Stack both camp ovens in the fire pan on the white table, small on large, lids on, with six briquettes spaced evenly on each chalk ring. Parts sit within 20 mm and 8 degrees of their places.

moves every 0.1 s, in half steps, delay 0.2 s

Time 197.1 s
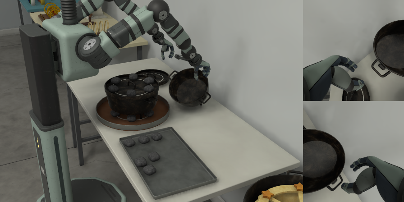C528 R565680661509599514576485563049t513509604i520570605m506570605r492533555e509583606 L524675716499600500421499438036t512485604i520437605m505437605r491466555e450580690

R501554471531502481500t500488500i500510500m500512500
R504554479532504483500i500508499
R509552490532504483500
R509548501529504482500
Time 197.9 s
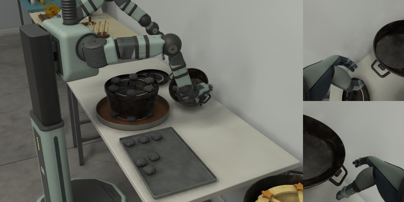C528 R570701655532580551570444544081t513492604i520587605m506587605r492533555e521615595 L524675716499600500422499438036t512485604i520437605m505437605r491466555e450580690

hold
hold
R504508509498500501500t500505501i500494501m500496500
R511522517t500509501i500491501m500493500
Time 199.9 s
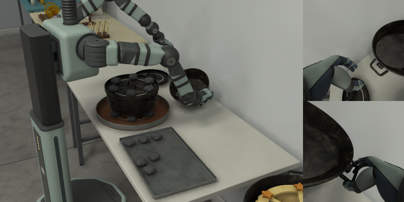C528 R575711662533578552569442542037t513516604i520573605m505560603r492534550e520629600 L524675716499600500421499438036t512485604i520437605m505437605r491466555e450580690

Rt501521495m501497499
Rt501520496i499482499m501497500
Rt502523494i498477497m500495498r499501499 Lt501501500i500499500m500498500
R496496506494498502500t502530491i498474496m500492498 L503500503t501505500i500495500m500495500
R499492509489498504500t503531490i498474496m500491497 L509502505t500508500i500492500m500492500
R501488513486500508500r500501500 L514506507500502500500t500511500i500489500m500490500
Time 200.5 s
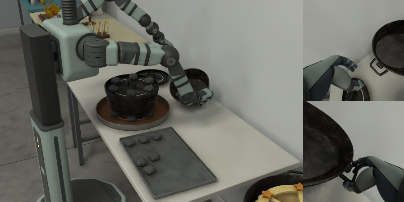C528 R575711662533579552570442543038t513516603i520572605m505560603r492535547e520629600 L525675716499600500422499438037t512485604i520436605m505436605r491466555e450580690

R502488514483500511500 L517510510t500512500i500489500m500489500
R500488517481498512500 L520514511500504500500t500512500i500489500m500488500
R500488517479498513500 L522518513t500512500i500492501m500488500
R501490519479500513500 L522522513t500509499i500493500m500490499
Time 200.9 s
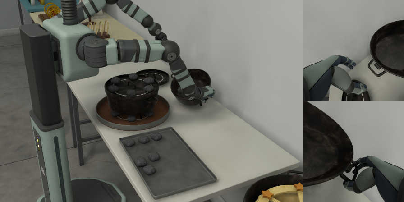C528 R577709664528585544573452548036t513517603i520572604m505559603r491536547e520624601 L528677718499600500421499439061t513497605i520424605m505424606r491466555e451584691

R501490519479500513500 L520524513501502497500i500494499
R501490519479498513500 L520524513501504497500
R501490519479498513500t501528491i499476497 L520524513m500499500
R499492520478500511500 L522526513500502500500
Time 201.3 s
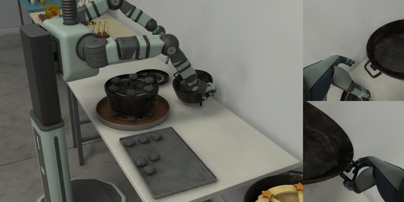C528 R578708667520593531578466553035t514518603i519572604m505559603r491536547e519618605 L534682720500600500420500441081t512508604i520414605m505413605r491466555e455591692

R499492520480498510500 L522528513500502500500
R499492520482498509500 L518528512500504500500
R499492520484498509500t499526492i499474496 L514526509
R499490520486496508500t499525493i499472495 L514522509499502498500
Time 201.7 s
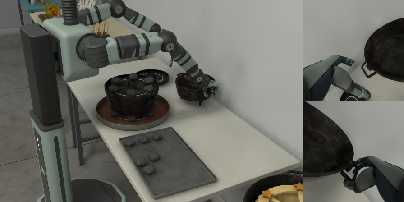C528 R580707670510598516581482556033t514520602i519573605m504558603r491536547e517616610 L540688723499600500418499442081t512508604i520413605m505412605r491466555e458601693

R499494518487496510500 L512520508
R499496513488498509500 L510518509
R496496512490498506500t502528491i499476497 L509516507
R494498511490498506500 L506512504500502500500
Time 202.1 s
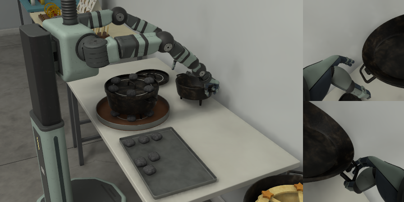C528 R581706672505600508582492557033t511518603i519570604m505557602r491536547e515618615 L543693724499600499418499443081t512508604i520413605m505412605r491466555e460610694

R493498509 L501506504
R492496507493498505500 L499502503
Rt506528492m500497500
hold
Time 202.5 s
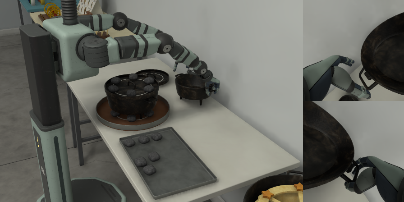C528 R582706673503600504582495557032t509518603i520570604m505556602r491536547e514621618 L545695725499600499417499444081t512508604i520413605m505412605r491466555e460617694

hold
R491498504497498503500
Rt507528491
L492498501
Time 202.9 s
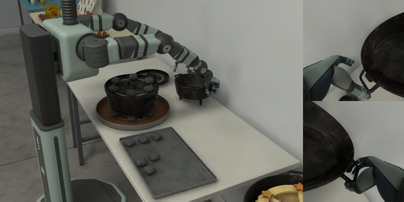C528 R582706674503600503582496557032t509518603i521570604m505556603r491536547e513621618 L545695725499600499417499444081t512508604i520413605m505412605r491466555e460618694

hold
Rt508528492m500496499
hold
hold
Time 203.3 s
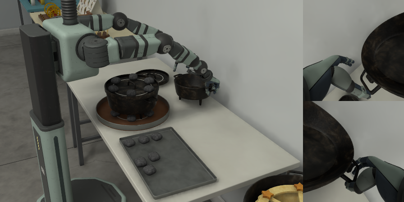C528 R581706674502600503582496558032t509519602i521570604m505556603r491536547e514621618 L545695725499600499417499444081t512508604i520413605m505412605r491466555e460617694

Rt509528491i497476496m500497499 L488508498499496498500t500494501i500505501m500504501
L481518495499494498500t500490501i500508501m500508501
L479530496500492500500t500488500i500511500m500511500
Rt510528491 L481536497500494500500t500489500i500511500m500511500
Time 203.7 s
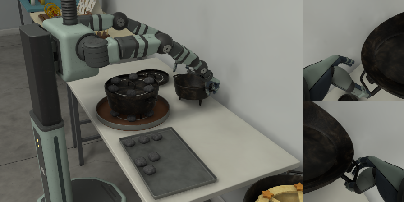C528 R581706674502600503581497558031t509519602i521570604m505555603r491536547e514621618 L544697725500600499418499443079t513506604i520415605m505414605r491466555e460617694

L486538497500496500500t500490500i500510500m500511500
L491534499t500490500i500510500m500511500
L496528500t500497500i500510500m500511500
Rt510527491i497478497 L496530500t501499500i500506500
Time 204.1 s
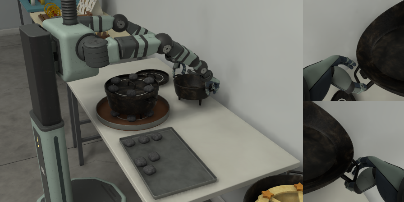C528 R581706674502600503581497558030t510519602i521569604m505555602r491536547e514621618 L542703724500600499420499440054t512495604i520429606m505427606r491466555e460619693

Rt510526492i497479497m500499499 L496526500t502492500i499500499m500501499
Rt509525493i496479498 Lm500498499r500500499
Lr500500498
Rt509523494i497479498 Lt502491500i500502500
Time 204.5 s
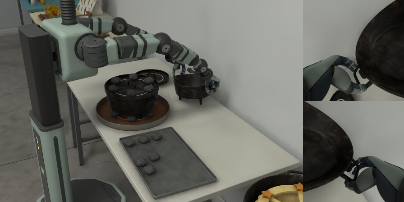C528 R581704674502600503581496558029t511520602i521570604m505554602r491536547e513621618 L542705724500600499420500440048t511494604i520433605m505435605r491466555e460624693

Ri498477497 Lt502491500m500501500r500500498
Rm500500501 Lt501491500i500504500m500502500
Ri497476497 Lt501490500m500503500
Rt509524493i497475496m500499500 Lt501489500i499506500m500504499r500499499
Lt501488499m500505499
Ri498476497m500498499 Lt501487499i499507500m500506499r500499499
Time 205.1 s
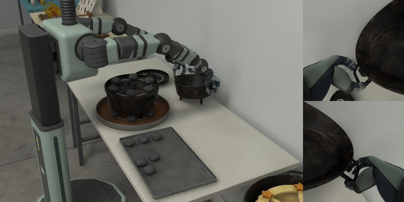C528 R582704673502600503581497558030t511520602i519571604m505555603r491536547e513621618 L542705724500600499420500440046t512490604i520431605m505432605r491466553e460624693

Lt501486499r500500499
Rt510525492i498475496m500498499 Lt501485498i499508499m500507498
hold
Lt501483497i499509499m500508498r500500499
R490516506
Ri499477497m500499500
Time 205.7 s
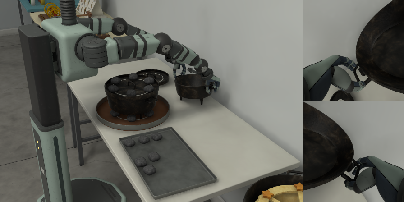C528 R582704673502600503581496558029t512521602i519570603m504554602r491536547e513621618 L542705724501600499420500440042t513488604i520430605m505436603r491465551e460624693

Lt501483497i499512499m500502500
L494518500m500501500r500500499
R490516506497500503500 L494508500t501492501i500507501m500495502r500500501
R491518506497498503500t508524493i498479498 L494498500t500508503i500496502m500483503r500501503
R491518506 L494494500t500520501i500491501m500476502r500500505
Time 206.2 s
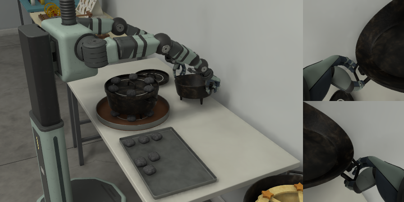C528 R582704673502600503581496558029t513520602i519570603m504554602r491536547e513621618 L542705724501600499420500440040t512486604i520428605m505440603r491465550e460624693

R491516506497498503500i498477497 L494494502t500523499i500486499m500478500r500501504
R490510506499496503500 L494496500t500521496m500488499
R488502507498496501500 L494490502t500508498m500496499
R487500505 Lt500501500
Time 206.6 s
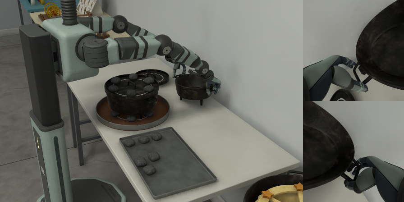C528 R583707672501600502581498559030t512520602i519571604m504554602r491536547e514623618 L542704724499600499420499440070t513501606i520420606m505418606r491466554e460621693

Rt507525492i499475496 L494496500
R490500506
L496502500
L496510500
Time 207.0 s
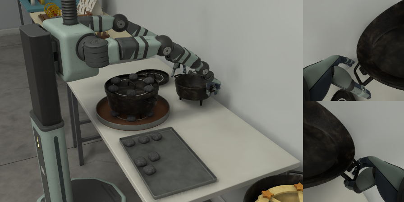C528 R583707673501600503580497561030t513520602i518570604m504554602r491536547e514623617 L542703724500600499420499440081t513508604i520414605m505414605r491467555e460619693

L494518500
Rt506526492 L494522500
L496520500
L496512500
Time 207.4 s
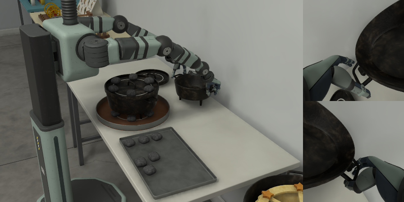C528 R583708673501600503580497561030t513520602i519570603m504554602r491536547e514623618 L542705724500600499420499440081t513507604i520414605m505414605r491467555e460621693

Ri499478497
hold
Rt507525493i498479498
Ri498479498m500500501 Li500502500m500502500
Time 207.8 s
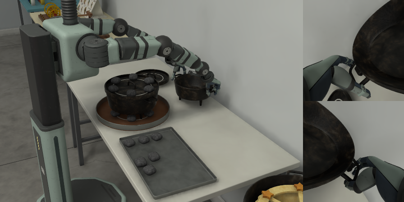C528 R583708673501600503580497561030t512520602i520570603m504554602r491536547e514623618 L542708724500600499420499440081t513507604i520414605m505414605r491467555e460625693

L490498497500498500500i500506500m500506500
Rt507524493i498476497 L489498494i500509500m500509500
L489498494500498500500i500510500m500511500
L490498496i500510500m500511500
Rt507526493m500498499 L493498499499498498500i500511500m500511500
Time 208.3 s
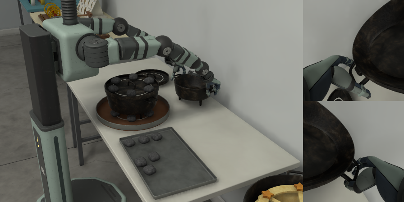C528 R582708673501600502579497561031t512519603i519570604m504555603r491536547e514623618 L541708723500600499421499439075t513507604i520420605m505419605r491467555e460623693

R493496503 Li500511500m500511500
L494500500t500498500i500501500m500502500
Lt500489503i500502500m500501500r500500499
Lt500475502i499507499m500505498r500500498
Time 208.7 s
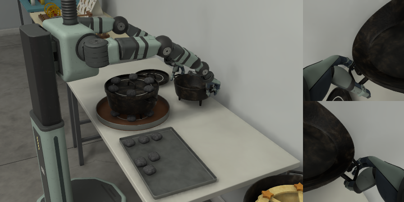C528 R582708673501600503579497561030t512519603i519570604m504554602r491536547e514623618 L541708723500600499421500438062t513507604i520432605m505433605r491467555e460622693

Lt502461497i499517497m499515496r500500497
Rt508527491i498476496 Lt502462495i499518496m499515495
Li498522495m500511497r500500498
Li498523495m500507498r500500498
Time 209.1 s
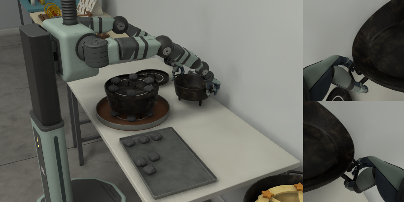C528 R582708673501600502579498561031t512519603i519570604m504554602r491536547e514623617 L540708722500600499421499438047t512496606i520433605m505439603r491466553e460622693

Lr500500498
Lr500500498
hold
Li498521496r500499498
Rt507527492i498478497m501500500
hold
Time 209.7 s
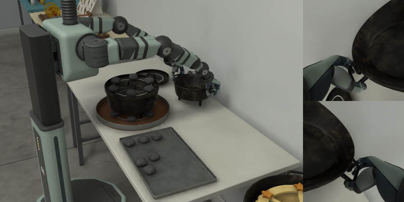C528 R582708673501600502579498561030t512519603i519569604m504554602r491536547e514624617 L540709722500600499422499438041t513492605i520434604m504444602r491466549e460622693

hold
R493486505t507526493i499480498 L498488501t502470495r500499499
R493476505 L498478501
R493460505t507525493i498478497 L496462500
R490446502 L492446497
R485428500t506526492i497476496 L486428493
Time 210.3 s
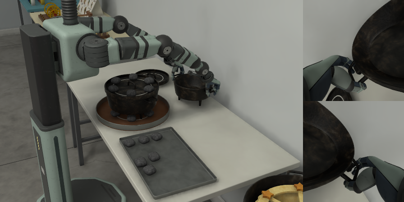C528 R582707673501600502579498561031t512519603i520570604m505555603r491536547e514622617 L540708723499600499422499438041t512492605i520434604m504444603r491465548e460621693

R479412496501498497500 L480412487503500497500
R474406493t506527492m499498499 L472406483503498497500
R468406491500496500500 L465406482501498497500
R461410490500496500500 L455410479499496498500
